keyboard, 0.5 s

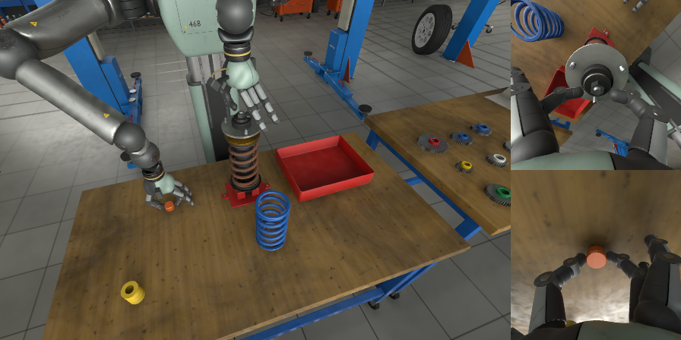R -316 666 489, 0 100 0, 95 0 32, 29, tips 0 -24 143, 23 77 145, 0 23 147, -23 77 145. L -43 347 556, 0 100 1, -73 -1 68, 36, tips 0 28 129, 23 -101 130, 0 -25 130, -23 -101 130. Base. Camera 686, -1 72 70, 100 2 0

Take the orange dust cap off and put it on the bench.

R> r2 z33 thumb 0 -19 2 index 0 19 -11 middle 0 19 0 ring 0 19 -11 L> f5 w1 x15 thumb 0 -3 -1 middle 0 7 0
